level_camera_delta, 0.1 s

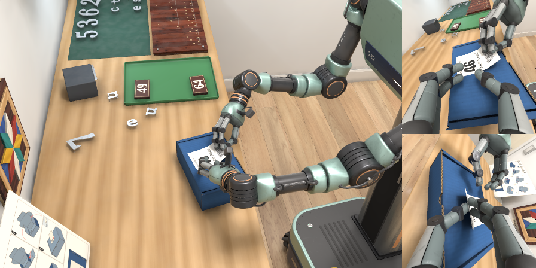R 63 1037 1021, -35 44 -83, -63 -76 -13, 0, tips 0 -7 145, 12 5 146, -12 9 146. L 29 1021 934, -32 47 82, 94 27 21, 20, tips 0 19 146, 12 -18 146, -12 -18 146. Base. Camera 1957, 0 69 72, 100 0 0

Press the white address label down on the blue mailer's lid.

R500500501500500500501t500505498i500493497m500496499 L486518535500500500501t500500500i500500500m500500500 B500500500
